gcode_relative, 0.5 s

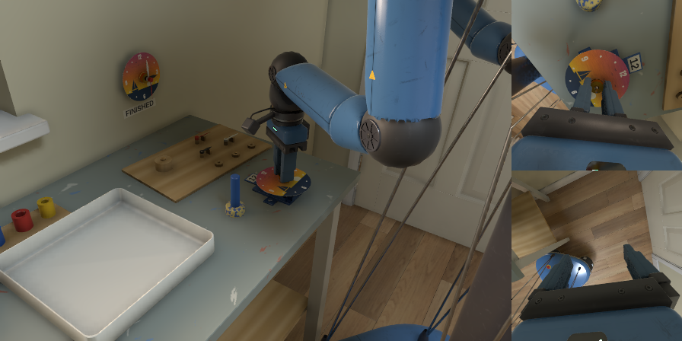R 545 -239 148, 16 5 -99, 43 -90 3, 94. L 309 225 49, -1 0 -100, 100 5 -1, 23. Base. Camera -411 560 544, 80 -30 -53, -34 -94 2

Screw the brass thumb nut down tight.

T2 G91 G1 X0.2 Y0.4 Z-0.1 A0.1 B-0.5 C-56.2 S19.6
